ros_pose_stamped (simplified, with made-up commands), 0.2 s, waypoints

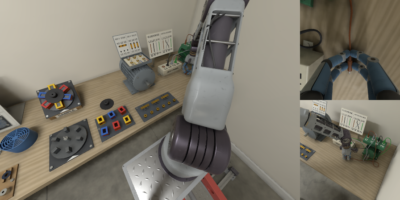R 728 -521 15, 1 -3 -100, -95 -32 0, 0, tips 18 -6 147, 18 7 147, -18 11 146, -18 -13 146. Base. Camera 293 149 525, 53 -35 -78, -55 -84 0
pose: {position: {x: 0.7280, y: -0.5206, z: 0.0147}, orientation: {x: 0.811, y: -0.585, z: 0.015, w: 0.009}}
gripper: {position: 0.0000}
thumb: {thumb_x: 0.0185, thumb_y: -0.0059, thumb_z: 0.1472}
index: {index_x: 0.0184, index_y: 0.0068, index_z: 0.1472}
middle: {middle_x: -0.0184, middle_y: 0.0107, middle_z: 0.1459}
ring: {ring_x: -0.0184, ring_y: -0.0126, ring_z: 0.1459}
base: {forward: 0.0000, left: 0.0000, turn_left: 0.000}

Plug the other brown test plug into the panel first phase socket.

pose: {position: {x: 0.7280, y: -0.5170, z: 0.0197}, orientation: {x: 0.813, y: -0.581, z: 0.019, w: 0.008}}
thumb: {thumb_x: 0.0185, thumb_y: 0.0062, thumb_z: 0.1415}
index: {index_x: 0.0184, index_y: -0.0117, index_z: 0.1385}
middle: {middle_x: -0.0184, middle_y: -0.0041, middle_z: 0.1402}
ring: {ring_x: -0.0184, ring_y: 0.0020, ring_z: 0.1403}
base: {forward: 0.0000, left: 0.0002, turn_left: 0.000}
